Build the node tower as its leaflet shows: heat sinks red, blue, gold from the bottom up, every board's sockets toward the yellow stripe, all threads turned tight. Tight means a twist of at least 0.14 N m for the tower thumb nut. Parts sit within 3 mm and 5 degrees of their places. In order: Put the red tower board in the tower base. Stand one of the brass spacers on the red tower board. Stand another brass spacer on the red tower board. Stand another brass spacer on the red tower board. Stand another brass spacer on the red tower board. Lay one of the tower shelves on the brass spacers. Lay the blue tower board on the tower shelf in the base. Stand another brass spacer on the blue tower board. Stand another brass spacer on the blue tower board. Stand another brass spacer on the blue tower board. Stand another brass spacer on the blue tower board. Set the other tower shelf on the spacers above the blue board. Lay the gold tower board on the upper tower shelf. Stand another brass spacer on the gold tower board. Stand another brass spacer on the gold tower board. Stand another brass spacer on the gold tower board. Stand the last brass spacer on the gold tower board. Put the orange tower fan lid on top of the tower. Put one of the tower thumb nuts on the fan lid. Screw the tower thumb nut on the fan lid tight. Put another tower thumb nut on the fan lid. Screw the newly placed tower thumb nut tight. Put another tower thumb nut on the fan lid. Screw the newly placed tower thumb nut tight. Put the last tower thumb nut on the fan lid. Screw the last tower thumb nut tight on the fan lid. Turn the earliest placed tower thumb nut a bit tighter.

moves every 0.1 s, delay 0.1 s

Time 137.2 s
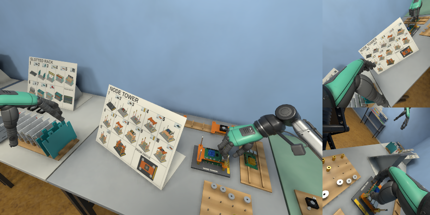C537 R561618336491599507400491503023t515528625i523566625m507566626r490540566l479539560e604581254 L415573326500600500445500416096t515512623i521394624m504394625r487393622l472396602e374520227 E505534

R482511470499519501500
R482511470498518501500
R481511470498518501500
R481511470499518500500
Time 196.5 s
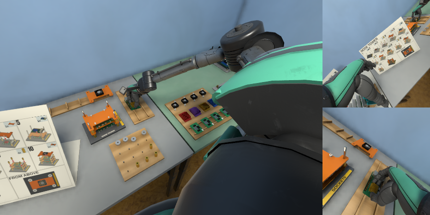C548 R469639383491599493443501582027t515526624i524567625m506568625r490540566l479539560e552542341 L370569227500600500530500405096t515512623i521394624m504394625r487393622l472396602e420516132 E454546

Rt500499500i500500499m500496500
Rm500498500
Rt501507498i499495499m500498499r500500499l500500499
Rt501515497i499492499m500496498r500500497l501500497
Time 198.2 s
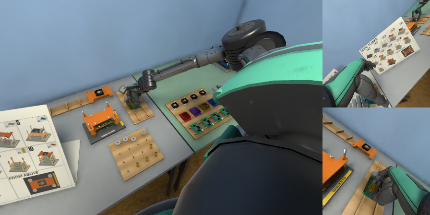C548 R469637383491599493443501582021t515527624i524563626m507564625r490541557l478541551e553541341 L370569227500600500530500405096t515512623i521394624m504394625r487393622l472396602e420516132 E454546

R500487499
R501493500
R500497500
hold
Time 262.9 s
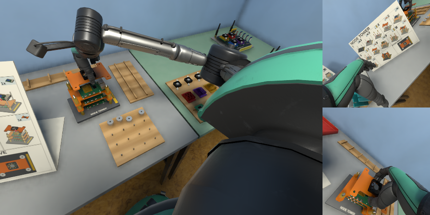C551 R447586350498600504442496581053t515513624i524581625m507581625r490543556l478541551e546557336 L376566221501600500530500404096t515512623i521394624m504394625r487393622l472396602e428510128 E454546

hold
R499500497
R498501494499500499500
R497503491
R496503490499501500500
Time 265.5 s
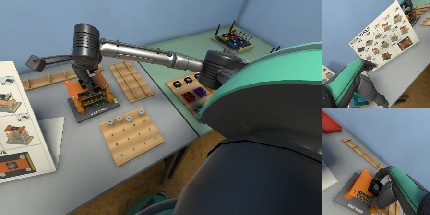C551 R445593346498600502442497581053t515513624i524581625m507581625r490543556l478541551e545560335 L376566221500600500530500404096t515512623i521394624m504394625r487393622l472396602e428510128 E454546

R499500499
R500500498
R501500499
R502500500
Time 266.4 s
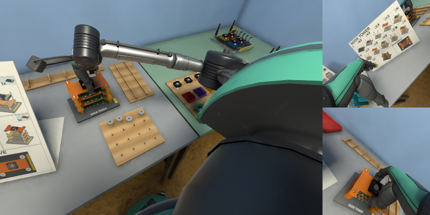C551 R445593346498600502442497581053t515513624i524580625m507581625r490543556l478541551e545560335 L376566221500600500530500404096t515512623i521394624m504394625r487393622l472396602e428510128 E454546

hold
Rt500505500i500498500m500498500
Rt499500500i500499500m500499500
Rt500499500i500501500m500501500
Rt500499500i500502500m500502500
Rt500498500i500503500m500503500
Rt500497500i500503500m500503500
Rt500494500i500506500m500506500r500498504l500500502
Rl500499503
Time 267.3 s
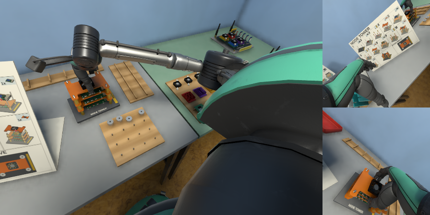C551 R445593346498600502442497581059t515510624i524584626m507584626r490543556l478541551e545560335 L376566221500600500530500404096t515512623i521394624m504394625r487393622l472396602e428510128 E454546

Rt500497500r500498507l501498506
Rr500500504l500499503
Rr500500504
Rl500500502
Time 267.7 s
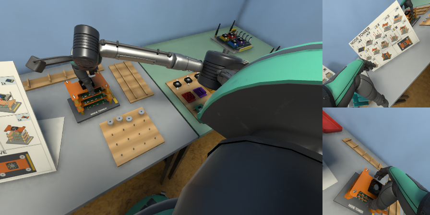C551 R445593346498600503442497581069t515505624i524588626m507589625r490541562l478540556e545560335 L376566221500600500530500404096t515512623i521394624m504394625r487393622l472396602e428510128 E454546

Rr500500502
Rr500500502
Rl500500502
Rr500499501
R500498500
R501494500l501499501
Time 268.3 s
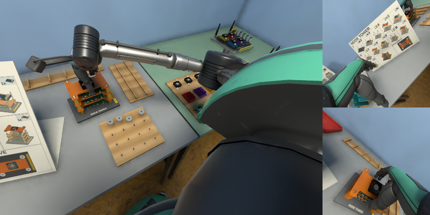C551 R445593346498600502442497581069t515505624i524588626m507589625r490541566l478540559e545560335 L376566221500600500530500404096t515512623i521394624m504394625r487393622l472396602e428510128 E454546

R500488500
R500482500
R500481499
R500485499
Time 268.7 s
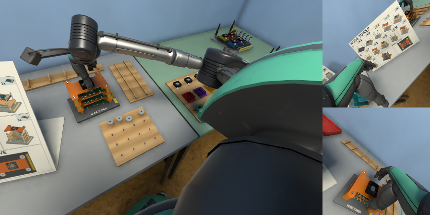C551 R445587346498600503442497581069t515505624i524588626m507589625r490540566l479539560e544559336 L376566221500600500530500404096t515512623i521394624m504394625r487393622l472396602e428510128 E454546

R500491500
hold
hold
hold
R503498496500501500500t500505500i500495500m500494500
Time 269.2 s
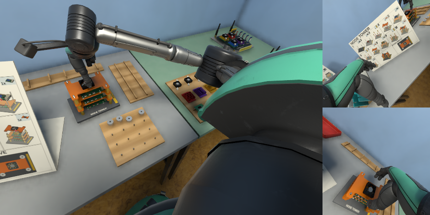C551 R445584346498600503442497581069t515505624i524588626m507589625r490540566l479539560e543558336 L376566221500600500530500404096t515512623i521394624m504394625r487393622l472396602e428510128 E454546

R508496491500502500500t500511500i500489500m500489500
R515493483500504500500t500512500i500489500m500488500e506496501
R521490476500507500500t500511500i500488500m500488500e508495502
R526489469500509500500t500510500i500495500m500494500
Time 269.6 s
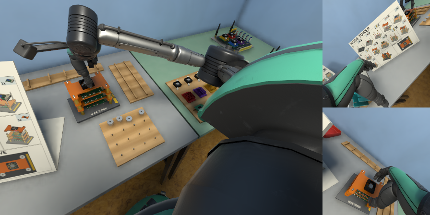C551 R448583342498600503444497583050t515514625i524579626m507579626r490540566l479539560e545557336 L376566221501600500530500404096t515512623i521394624m504394625r487393622l472396602e428510128 E454546

R529494466500509499500t500502500i500494500m500494500
R526511471500508499500t500503500
R520530477500506499500m500498499
R515542483500505500500t500507499i499496499m499496499r500500498l500501498
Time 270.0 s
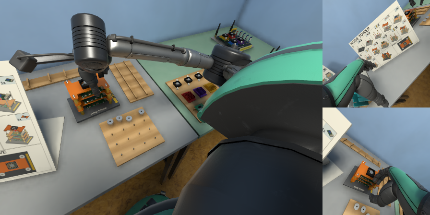C551 R460582329498600503455496589035t515521625i524571626m507570626r490540566l479539560e549557336 L376566221501600500530500404096t515512623i521394624m504394625r487393622l472396602e428510128 E454546

R512545487500504500500t500501500i500499500m500499500r499500500l500501500
R509541490t500501500m500501500r500500501
R507534492500502500500t500499500l500500501e507507494
R504524495m500501500
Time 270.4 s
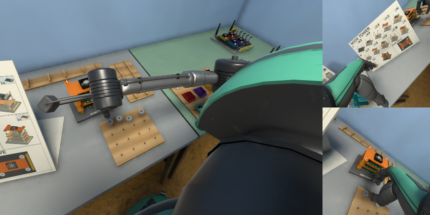C551 R465600323498600503460496592030t515524624i524569625m506569625r490540566l479540559e554563332 L376566221500600500530500404096t515512623i521394624m504394625r487393622l472396602e428510128 E454546

R501515498
R500508500
hold
hold
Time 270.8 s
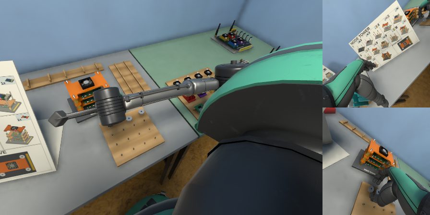C551 R466607322498600504462496592031t515524624i524569626m506570625r490540566l479539560e555565331 L376566221500600500530500405096t515512623i521394624m504394625r487393622l472396602e428510128 E454546

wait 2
R500505501498500500500
R500512501497500500500
R501514501
R501512500
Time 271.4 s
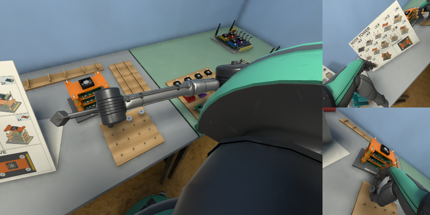C551 R466610322499600501462498592031t515524624i524569626m506570625r490540566l479539560e556565331 L376566221500600500530500404096t515512623i521394624m504394625r487393622l472396602e428510128 E454546

R501507500
hold
R500500500
hold
Rt500502500i500496500m500498500
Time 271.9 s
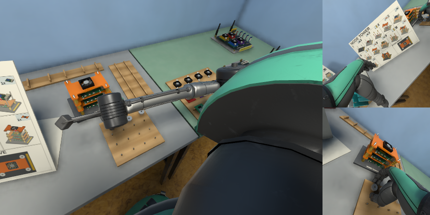C551 R466613322498600501462499592031t515524624i524569626m506570625r490540566l479539560e557566330 L376566221500600500530500404096t515512623i521394624m504394625r487393622l472396602e428510128 E454546

Rt500504500i500494500m500495500
Rt500504500i500494500
Rt500504500i500494500m500495500
Rt500504500i500494500m500495500
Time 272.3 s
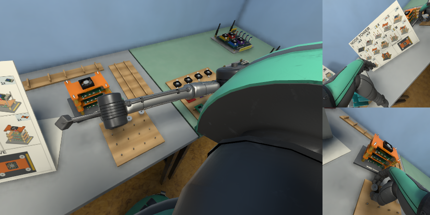C551 R466613322498600501462499592022t515528624i524563626m506565625r490540566l479539560e557566330 L376566221500600500530500404096t515512623i521394624m504394625r487393622l472396602e428510128 E454546

Ri500494499m500495500
Rt500504500i500493499m500495500
Rt500501500i499498500m500499500
Rt501506498i499498499m500499499r500500499l500500499
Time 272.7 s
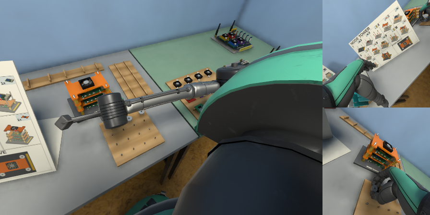C551 R466613322498600501462499592015t515529625i525558626m507561626r490540566l479539560e557566330 L376566221500600500530500404096t515512623i521394624m504394625r487393622l472396602e428510128 E454546

Rt501511497i498496498m500497498r500500497l500500497
Rt501512497i499495498m499496498l501500497
Ri499493498m499495498r500500497
Rt501511497r500500497l501501498
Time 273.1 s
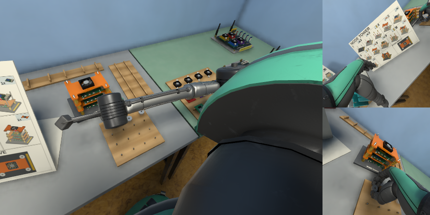C551 R466613322498600501462499592014t515531624i524559625m506561625r490540564l479539557e557566330 L376566221500600500530500404096t515512623i521394624m504394625r487393622l472396602e428510128 E454546

Rl500500498
Rm500495498r500500497l500500498
Rr500500497l500500498
R500498500
R500493500r500501497l500501498
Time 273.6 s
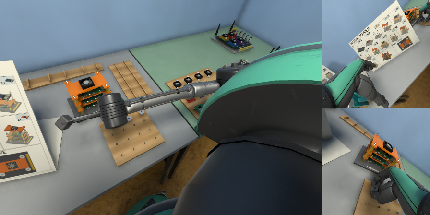C551 R466613322498600501462499592014t515531624i524558626m506561625r491540560l479540554e557566330 L376566221500600500530500404096t515512623i521394624m504394625r487393622l472396602e428510128 E454546

R499486501500499500500
R498477503500496500500
R498469506500493500500r499501499l500501499
R496465510499488500500
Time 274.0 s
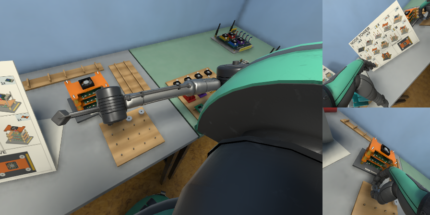C551 R466608322498600501459499591014t515531624i524558626m506561625r491541557l479541552e557564331 L376566221500600500530500404096t515512623i521394624m504394625r487393622l472396602e428510128 E454546

R495465514499483500500e512474508
R494466516500481500500r500502499l500500499e514473507
R493467516500481501500
R493473516500482500500
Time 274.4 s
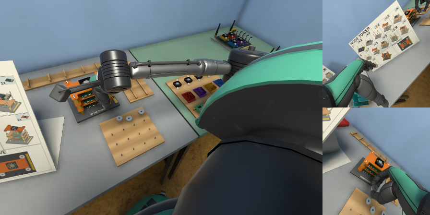C551 R464593328498600500440499580013t515531624i524558626m506561625r490542556l478542551e561555334 L376566221500600500530500404096t515512623i521394624m504394625r487393622l472396602e428510128 E454546

R494479516500482500500
R494485516500481501500
R494489516500481501500
R494492516500482500500
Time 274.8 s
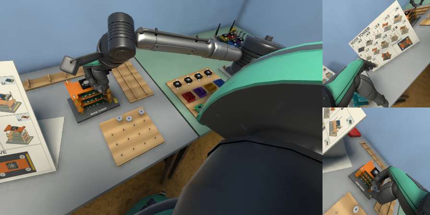C551 R461584335498600499420499561013t515531624i524558626m506561625r490543556l478542551e565548335 L376566221501600500530500405096t515512623i521394624m504394625r487393622l472396602e428510128 E454546

R494494516500482500500
R494497516500481500500
R494499516501481500500
R494499515501481501500
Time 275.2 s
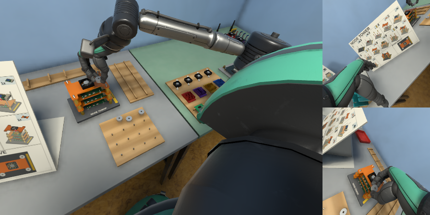C551 R458581341498600499407499537013t515531624i524558626m506561625r490543556l478542551e566547335 L376566221500600500530500404096t515512623i521394624m504394625r487393622l472396602e428510128 E454546

R494499515500481501500
R494500516500482500500
R493500516501482500500
R494500516501481500500
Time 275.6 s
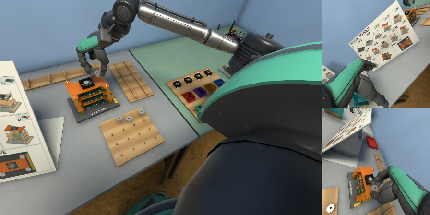C551 R455581348498600499401498510013t515531624i524558626m506561625r490543556l478542551e562548336 L376566221500600500530500404096t515512623i521394624m504394625r487393622l472396602e428510128 E454546

R494500515500481500500
R494500515500482501500
R494501515501482501500
R494501514501483500500
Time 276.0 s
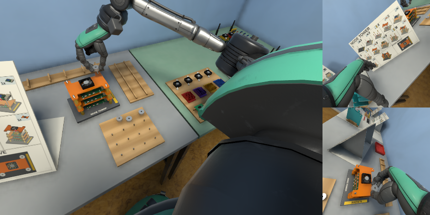C551 R452581355497600498402497483013t515531624i524558626m506561625r490543556l478542551e555550337 L376566221500600500530500404096t515512623i521394624m504394625r487393622l472396602e428510128 E454546

R494502512500485500500
R496506508500490500500
R499509504501495500500
hold
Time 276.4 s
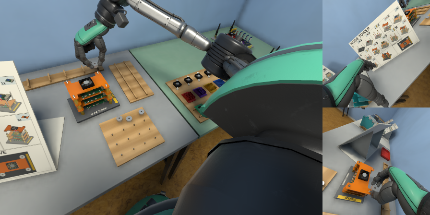C551 R450583360497600498407497462013t515531624i524558626m506561625r490543556l478542551e546552338 L376566221500600500530500405096t515512623i521394624m504394625r487393622l472396602e428510128 E454546

R501502500
R500500500500500500500
hold
hold
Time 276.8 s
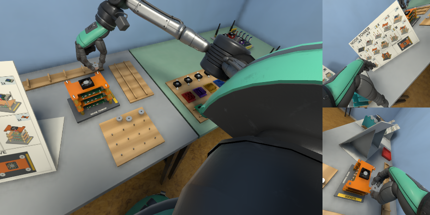C551 R450584360497600499408497461013t515531624i524558626m506561625r490543556l478542551e546552338 L376566221500600500530500405096t515512623i521394624m504394625r487393622l472396602e428510128 E454546

R501502500e501497501
R501504500
R501505500
R500505500
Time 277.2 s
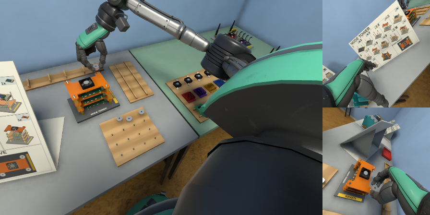C551 R450585360497600499408497461013t515531624i524558626m506561625r490543556l478542551e546552338 L376566221500600500530500404096t515512623i521394624m504394625r487393622l472396602e428510128 E454546

hold
hold
hold
R501502500
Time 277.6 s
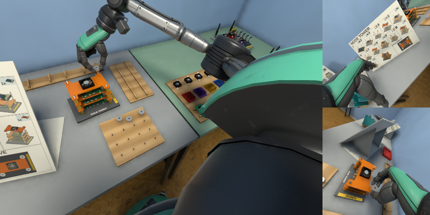C551 R450587361497600499408497461013t515531624i524558626m506561625r490543556l478542551e546552338 L376566221500600500530500404096t515512623i521394624m504394625r487393622l472396602e428510128 E454546

R501505501
R501506501
R500506500
hold
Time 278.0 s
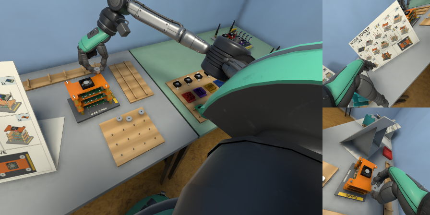C551 R450589361497600499408497461013t515531624i524558626m506561625r490543556l478542551e546553338 L376566221500600500530500404096t515512623i521394624m504394625r487393622l472396602e428510128 E454546

hold
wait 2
Rt501507498i498495498m500496498
R501500500500508500500
R501500501500522499500
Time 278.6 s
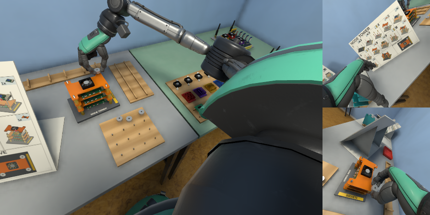C551 R450589361497600499408497462014t515531624i524558625m506561625r490543556l478542551e546553338 L376566221500600500530500404096t515512623i521394624m504394625r487393622l472396602e428510128 E454546

R501500502500536499500t502508498
R501500502501545499500t502509498i499494498m500495498
R501500501501548500500t502510498i499493498m500494498
R501500501500549500500i499492498
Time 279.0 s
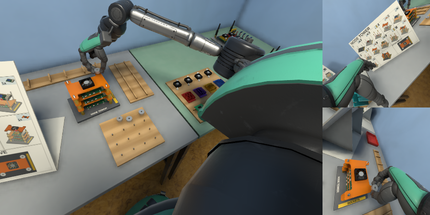C551 R450589361499600500401499515014t515532624i524559626m506562625r490543556l478542551e554552337 L376566221501600500530500405096t515512623i521394624m504394625r487393622l472396602e428510128 E454546

R501500501500550500500
R501500501501550500500t501509497
R501500501501550500500i498491497e474508502
R501500501501550500500
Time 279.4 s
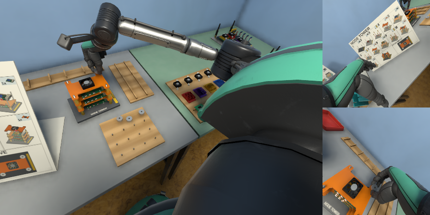C551 R450589361499600501436499577013t515532624i525559626m506561625r490543556l478542551e553553337 L376566221501600500530500404096t515512623i521394624m504394625r487393622l472396602e428510128 E454546

R501500501500547500500
R501500500500542500500
R502499500501530499500
R502499500501515499500
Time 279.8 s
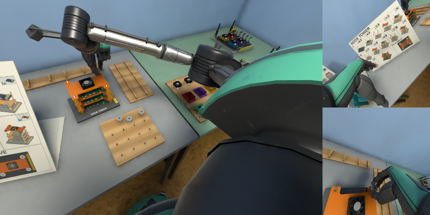C551 R450589361499600501495499600013t515531624i525558626m506560625r490543556l478542551e538558336 L376566221501600500530500404096t515512623i521394624m504394625r487393622l472396602e428510128 E454546

R502500500500504499500
hold
hold
R501500499t500505499i499496499m500498500
R500500498499496500500t499500500i500499500m500500501
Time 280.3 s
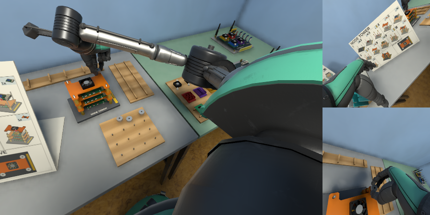C551 R450589361500600502503498600013t516531624i525558626m506560625r490543556l478542551e534558336 L376566221501600500530500405096t515512623i521394624m504394625r487393622l472396602e428510128 E454546

R500499499499483500500t500499500i500501500m500501500
R501498499500468500500t500498500i500501500m500501499e531491505
R501497500500456500500t500498500i500502500m500502499
R501497500499450500500t500497500i499502500m500503500
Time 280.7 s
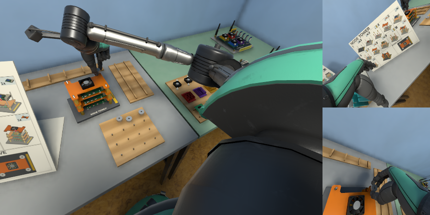C551 R450589361500600502480498598017t515529624i525560626m506561625r490543556l478542551e540557337 L376566221501600500530500404096t515512623i521394624m504394625r487393622l472396602e428510128 E454546

R501496499499447501500t500494500i500510499m500506500r500498504l500499503
R500497499499447501500t500496500i499510498m500506500r500499503
R500497501500448501500t500499500i499507499r500498507l501498506
R500498501499449501500i499501500
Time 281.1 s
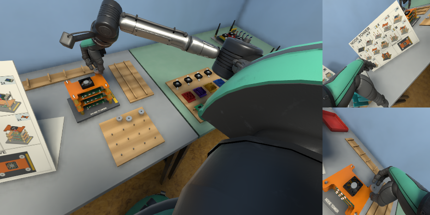C551 R450588360500600500419500558029t515524624i525569625m506567625r490542559l478541553e554552337 L376566221500600500530500404096t515512623i521394624m504394625r487393622l472396602e428510128 E454546

R500498501499449501500i499498500r500500504l500500503
R500499501499449502500i500498500r500500502l500500502
R500500501499449501500r500500502
R499501500499448501500
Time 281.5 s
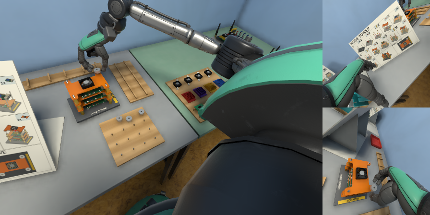C551 R451588361499600499401499488029t515525624i524569625m506569625r490541564l478540558e552552337 L376566221500600500530500404096t515512623i521394624m504394625r487393622l472396602e428510128 E454546

R499502499499448501500l501500501
R499502499500448501500r500499501e445489501
R499502500500451500500
R499502500500458500500
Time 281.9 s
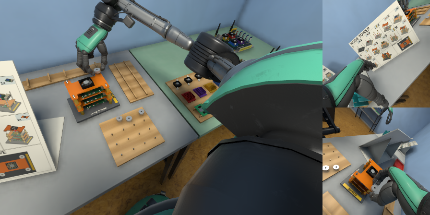C551 R450589361499600497437497423029t515525624i524569625m506569625r490541565l479539559e532551338 L376566221500600500530500404096t515512623i521394624m504394625r487393622l472396602e428510128 E454546

R500502499501473499500
R501500500501489499500
hold
hold
